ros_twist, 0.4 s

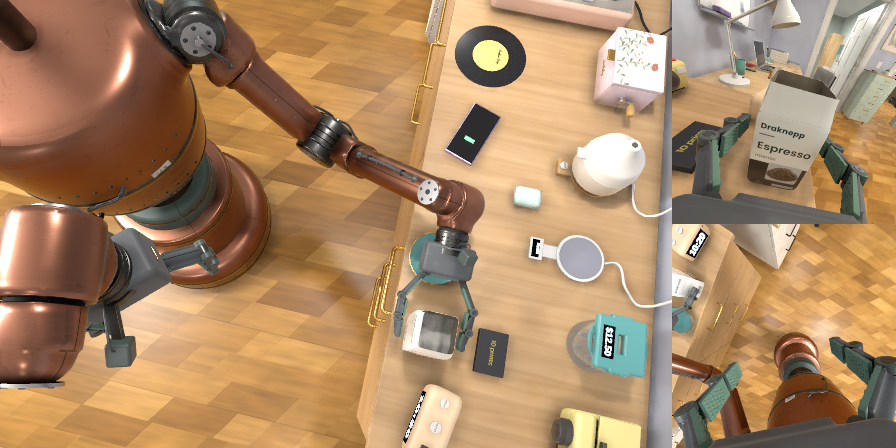R 510 6 367, 0 0 -100, 0 -100 0, 138. L 766 338 71, 68 -68 -26, -71 -71 0, 110. Camera 704 159 1022, -23 15 -96, 53 85 0

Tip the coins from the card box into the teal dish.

right_twist: {linear: {x: 0.000, y: 0.000, z: 0.000}, angular: {x: 0.00, y: 0.00, z: 0.00}}
right_gripper: {position: 0.138}
left_twist: {linear: {x: 0.000, y: -0.002, z: 0.001}, angular: {x: 0.00, y: 0.00, z: 0.00}}
left_gripper: {position: 0.074}
